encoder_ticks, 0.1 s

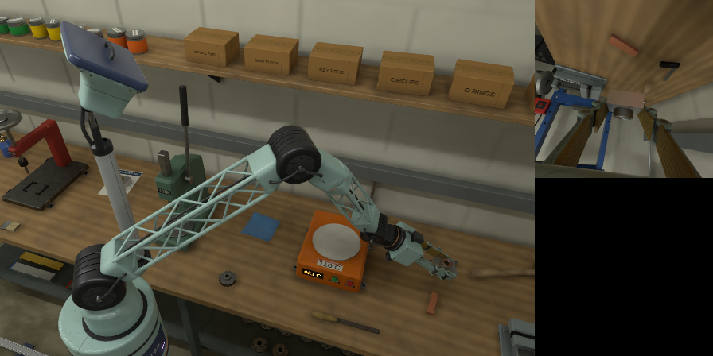R joints -34 57 90 36 -27 -23, 1023 554 1077, 81 22 -54, -26 96 0, 69. Torso joints 280. Base. Camera 709 -524 2274, -24 73 -64, 95 31 0
1664,2692,3071,2460,1744,1787,69,280,0,0,2048

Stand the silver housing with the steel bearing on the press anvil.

1664,2691,3073,2458,1742,1788,60,280,-52,0,2048
